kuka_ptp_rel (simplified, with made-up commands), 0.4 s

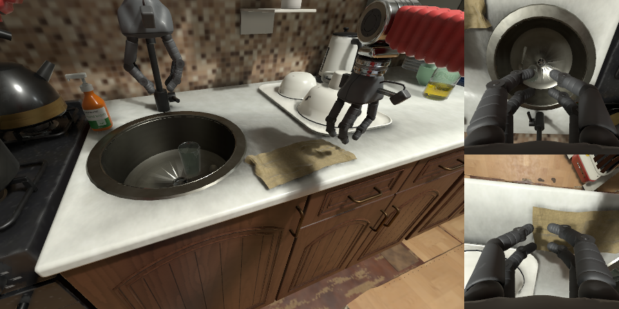R joints 120 -1 -104 36 112 -96 -105, 695 -36 921, 1 1 -100, -78 62 0, 21, tips 18 -20 147, 18 17 147, -18 17 147, -18 -17 146. L joints 145 56 -105 89 114 -110 -10, 511 365 1046, 0 -1 -100, -71 70 -1, 23, tips 18 20 146, 18 -19 146, -18 -19 147, -18 20 147. Torso joints 247. Camera 170 37 1182, 73 34 -59, 42 -91 0

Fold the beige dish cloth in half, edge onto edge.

R: PTP_REL {A1 -2.14, A2 -3.65, A3 0.00, A4 -6.60, A5 -1.09, A6 0.00, A7 -4.36}
R: GRIP(20.9)
L: GRIP(23.5)
